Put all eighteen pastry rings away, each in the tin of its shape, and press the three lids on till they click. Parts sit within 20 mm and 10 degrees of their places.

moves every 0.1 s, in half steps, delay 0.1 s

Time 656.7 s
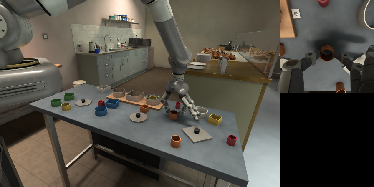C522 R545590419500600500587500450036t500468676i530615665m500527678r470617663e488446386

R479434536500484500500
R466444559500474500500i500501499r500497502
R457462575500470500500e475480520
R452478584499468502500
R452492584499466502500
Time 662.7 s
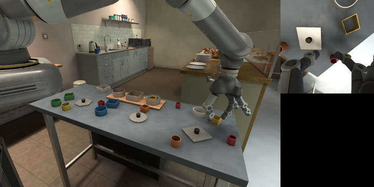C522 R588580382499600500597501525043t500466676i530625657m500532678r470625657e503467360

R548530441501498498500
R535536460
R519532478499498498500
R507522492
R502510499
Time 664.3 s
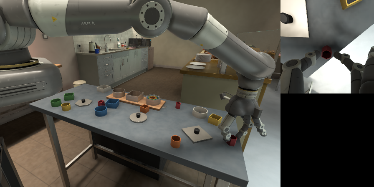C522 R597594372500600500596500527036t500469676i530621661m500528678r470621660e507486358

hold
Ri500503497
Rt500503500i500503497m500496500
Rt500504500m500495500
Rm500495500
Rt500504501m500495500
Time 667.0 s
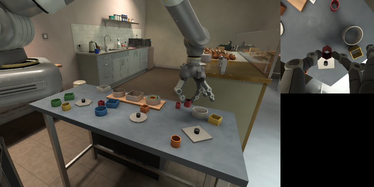C522 R557572419500600500599500515026t500473676i530611668m500522678r470611668e489443378

R429498586499504502500
R430500584499506502500
R430500584500506500500
R428500583500504500500
R430504584500504500500e474500545
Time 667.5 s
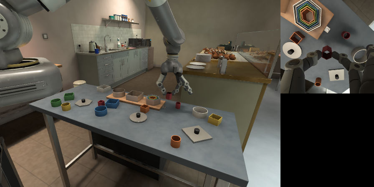C522 R537572443500600500599500510026t500473676i530611668m500522678r470611668e481440392

R435510581502504501500
R445516567502504501500
R456520552
R472522531500502500500
R490518514
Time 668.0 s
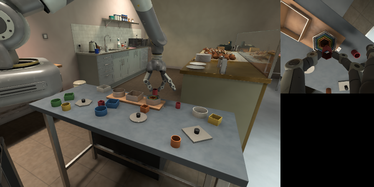C522 R522576461500600500600500507026t500473676i530611668m500522678r470611668e476443402

R499510504
hold
hold
hold
R501510498
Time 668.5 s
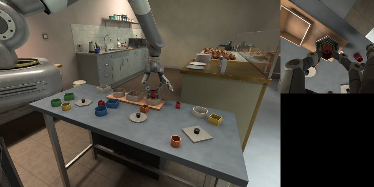C522 R521578462500600500600500507026t500473676i530611668m500522678r470611668e477444403

R499522498499500502500
R498532499
R500532500
R500524500
R500514500
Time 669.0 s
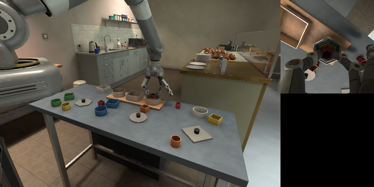C522 R521585462499600500600501507026t500473676i530611668m500522678r470611668e479448405

R500506500
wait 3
Rt500502499m500498499
Rt500500501m500499500
Rt500498500m500502500
Rt500497500m500503500
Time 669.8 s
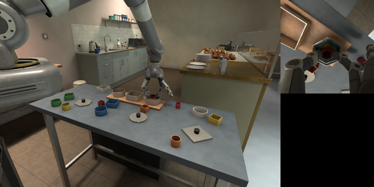C522 R521586462499600500600501507027t500473676i530611668m500523678r470611668e479449405

hold
Ri500501499m500503500r500501499
Ri500507495r500507495
Ri500510492r500510492
Rt500501500i500510492r500511492
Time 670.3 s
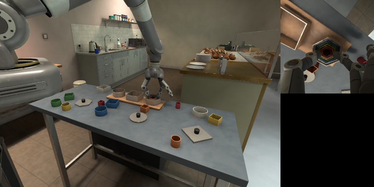C522 R521586462499600500600501507033t500470676i530615665m500527678r470614665e479449405

Ri500507494r500508494
Ri500505496r500505496
hold
hold
R500488500t500492500m500508500r500502498
R506476495t500483500m500516500
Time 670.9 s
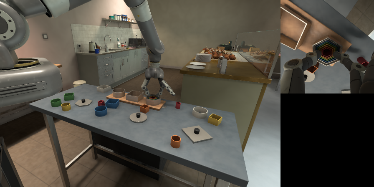C522 R521586462499600500600501507033t500471676i530625657m500527678r470623659e479448405

R530470484t500476500m500523500
R557472471t500476500m500523500
R578482460
R590494456
R593498452e541534466
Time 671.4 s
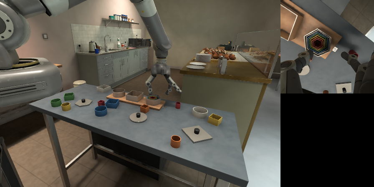C522 R535580455499600500600501507087t500444676i530625657m500554679r470623659e484449398

R593500452
R595500453
R595502453
R593504452
R593506452501500498500
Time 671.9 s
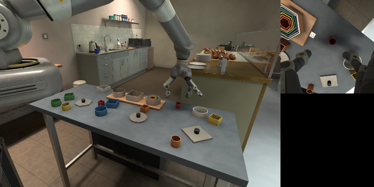C522 R561580442499600500600501507091t500442676i530625657m500556679r470623659e494462391

R590512456
R585518458
R568526466
R552530473
R529528486
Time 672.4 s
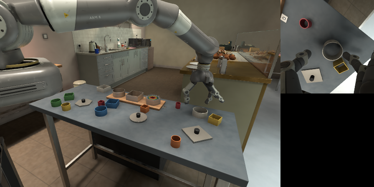C522 R582585431499600500600501507091t500442676i530625657m500556679r470623659e500486389

R512520495
R504510499
hold
hold
hold
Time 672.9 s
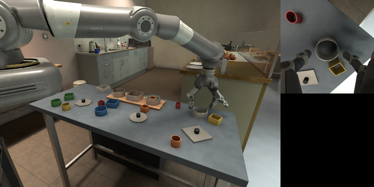C522 R585588429499600500600501507091t500442676i530625657m500556679r470623659e500490389

R499508502t500503500m500497500r500502498
R499516502t500502500i500499501m500496500r500501499
R499522502501500498500t500503500i500500499m500498500r500502498
R502522501i500499500m500497500r500502498
R500516500t500503500i500497502m500496500r500499501
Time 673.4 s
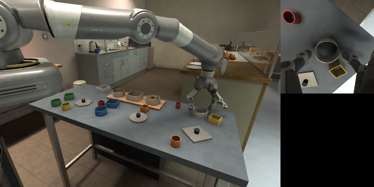C522 R585592430500600500600500507086t500444676i530623659m500553679r470622660e500493389

R500512500t500501500i500503497m500498500r500503497
Ri500505496m500501500r500504496
Ri500509492r500504496
Ri500505496r500505496
Ri500504496r500503497
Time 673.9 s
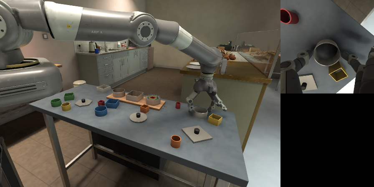C522 R585594430500600500600500507084t500445676i530622659m500552679r470621660e500494389

Rt500504500i500502498m500496500r500503497
Ri500501499
Rt500504500m500495500
Rt500505500m500495500
Rt500505500
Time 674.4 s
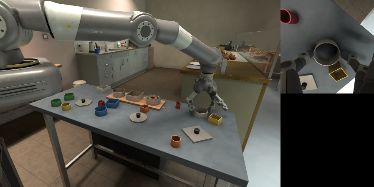C522 R585594430500600500600500507076t500449676i530625657m500548679r470625657e500494389

Rt500500499m500499500
Rt500502499i500497503m500495499r500497503
Ri500494505r500493506
R500498500t500503500i500494505
R500486500t500504500i500495504m500495499r500494505
R499470502i500494504r500494504
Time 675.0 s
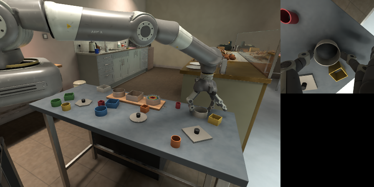C522 R585594430500600500600500507074t500449676i530619662m500546678r470619662e500493389

R493446502i500494504r500495504
R483428508i500494504r500496503
R461424520t500503500i500496503m500495500r500496502
R435436531r500498501e478390496
R417454540r500498501
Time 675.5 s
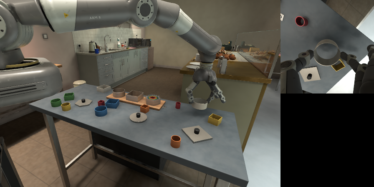C522 R579578433501600500600499507074t500450676i530612667m500547678r470611667e497469388

R408472544
R403486547
R403494547
R402498549
R404500549
